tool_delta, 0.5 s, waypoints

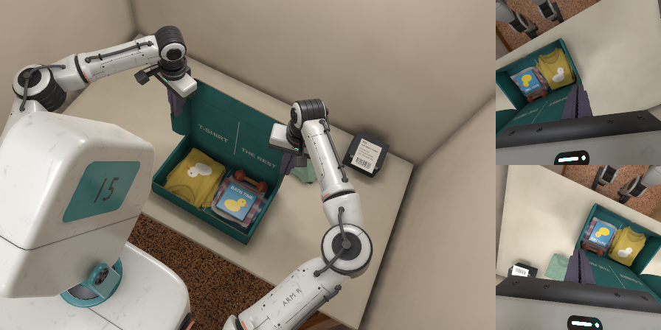R 203 921 486, 0 100 0, -97 0 24, 2. L -105 921 658, 0 100 0, -71 0 70, 2. Base. Camera 1179, 9 88 47, 99 -11 0

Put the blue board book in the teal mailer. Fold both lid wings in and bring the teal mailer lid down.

R497517500500500540502 L497482500501501460502
